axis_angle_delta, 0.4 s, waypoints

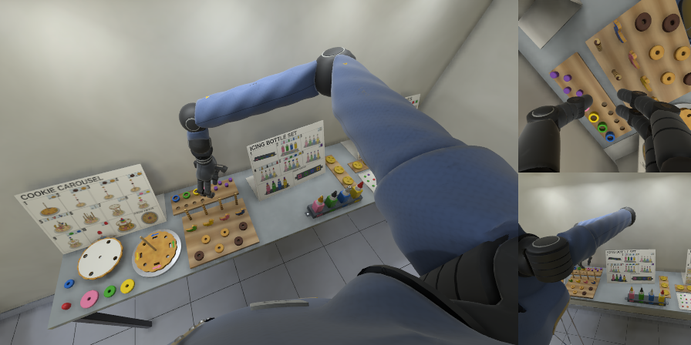R 697 49 151, 1 2 -100, -87 50 0, 40, tips 0 -32 177, 15 30 178, -15 31 178. Base. Head -15 50. Camera 140 -17 887, 61 -17 -77, -26 -97 0

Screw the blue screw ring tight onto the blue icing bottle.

position: 5.0 13.2 -3.7; rotation: 0.03 -0.05 -1.00 13.9; gripper: 4.0; thumb: 0.0 0.0 0.0; index: 0.0 0.0 0.0; middle: 0.0 0.0 0.0
base: 0.0 0.0 0.0
head: 0.1 0.0
